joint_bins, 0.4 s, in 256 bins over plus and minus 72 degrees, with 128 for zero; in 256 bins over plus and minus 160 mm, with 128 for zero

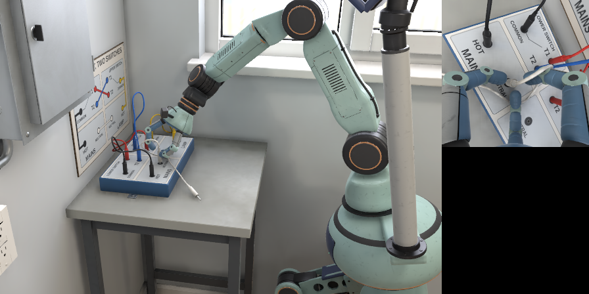R joints 14 13 107 59 38 -5, 548 -3 874, 47 40 -79, 61 -79 -3, 27, tips 0 -22 133, 19 10 133, -19 11 133. Torso joints 108. Base. Camera 167 1156 1465, 15 -89 -43, -99 -17 1

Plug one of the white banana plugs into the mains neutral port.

118 132 109 71 141 185 48 128 129 127 127 128 128 130 128 127 128 128 128 128
